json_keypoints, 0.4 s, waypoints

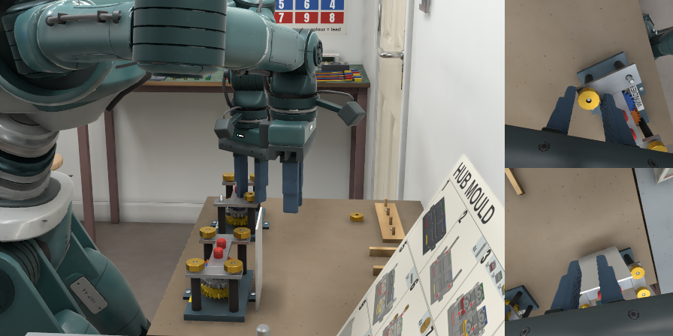R 370 -223 151, 0 0 -100, -29 -96 0, 21. L 327 13 86, 0 0 -100, -68 74 0, 33. Base. Camera 248 -1188 485, 6 96 -28, 100 -7 -1
{"right": {"points": [369.6, -223.1, 270.9, 375.8, -203.9, 150.8, 363.8, -243.0, 150.9]}, "left": {"points": [326.5, 12.5, 205.8, 309.3, 32.0, 85.7, 344.8, -6.7, 85.8]}, "base": [0.0, 0.0, 0.000]}

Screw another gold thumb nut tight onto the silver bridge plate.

{"right": {"points": [369.7, -223.5, 270.4, 375.9, -204.3, 150.3, 363.9, -243.4, 150.4]}, "left": {"points": [326.2, 12.2, 205.5, 318.2, 17.4, 85.5, 335.5, 7.3, 85.5]}, "base": [0.2, 0.0, 0.000]}
